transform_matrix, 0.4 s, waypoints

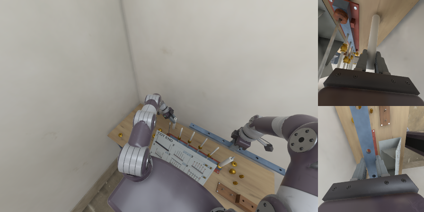R 433 -175 361, -1 0 -100, -100 1 1, 30. L 540 222 148, 6 -71 -70, 100 8 0, 25. Base. Camera 11 44 974, 55 36 -76, 55 -84 0
right matrix: -0.008 -1.000 -0.009 0.433 -1.000 0.008 0.000 -0.175 0.000 0.009 -1.000 0.361; gripper: 0.030
left matrix: -0.057 0.997 0.056 0.540 0.697 0.080 -0.713 0.222 -0.715 -0.001 -0.699 0.148; gripper: 0.025
base: 0.000 0.000 0.000

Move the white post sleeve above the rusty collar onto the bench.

right matrix: -0.008 -1.000 -0.009 0.432 -1.000 0.008 0.001 -0.175 -0.001 0.009 -1.000 0.363; gripper: 0.000
left matrix: -0.057 0.996 0.062 0.539 0.699 0.084 -0.710 0.223 -0.713 0.003 -0.701 0.128; gripper: 0.000
